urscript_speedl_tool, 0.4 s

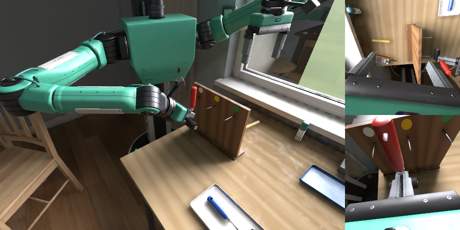R 56 395 543, 65 60 47, 60 -1 -80, 4. L 272 190 559, 0 100 0, -93 0 -36, 110. Camera 585, -2 59 81, 100 3 0

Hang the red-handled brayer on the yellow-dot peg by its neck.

speedl(in_tool([-0.046, 0.021, 0.066, 0.00, 0.02, 0.02]), a=5) # right
rq_move(255) # right
speedl(in_tool([0.000, 0.000, 0.000, 0.00, 0.00, 0.00]), a=5) # left
rq_move(0) # left
